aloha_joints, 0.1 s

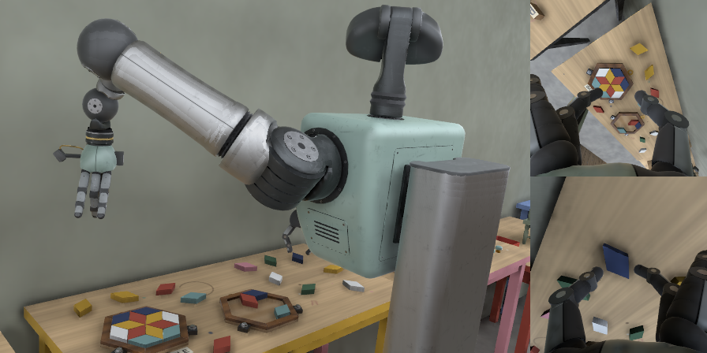R joints 86 33 -124 39 -62 25 -120, 648 -460 42, 0 0 -100, -73 -69 -1, 46, tips 0 -32 145, 23 103 129, 0 31 146, -23 102 129. L joints 128 38 -132 88 -75 30 -80, 582 318 303, 0 0 -100, 83 -55 0, 47, tips 0 34 145, 23 -103 129, 0 -31 147, -23 -103 129. Torso joints 837. Base. Camera -505 818 646, 72 -67 -20, -67 -74 10
[2.239, 0.658, -2.307, 1.539, -1.301, 0.522, -1.395, 0.37, 0.000, 0.034, 0.145, 0.023, -0.103, 0.129, 0.000, -0.031, 0.147, -0.023, -0.103, 0.129, 1.499, 0.575, -2.172, 0.676, -1.078, 0.442, -2.095, 0.36, 0.000, -0.032, 0.145, 0.023, 0.103, 0.129, 0.000, 0.031, 0.146, -0.023, 0.102, 0.129, 0.837, 0.000, 0.000, 0.000]

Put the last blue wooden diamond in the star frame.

[2.240, 0.658, -2.307, 1.540, -1.301, 0.522, -1.395, 0.37, 0.000, 0.033, 0.145, 0.023, -0.103, 0.129, 0.000, -0.031, 0.147, -0.023, -0.103, 0.129, 1.462, 0.544, -2.186, 0.617, -1.052, 0.468, -2.099, 0.27, 0.000, -0.028, 0.144, 0.023, 0.101, 0.131, 0.000, 0.026, 0.146, -0.023, 0.101, 0.131, 0.837, 0.000, 0.000, 0.000]
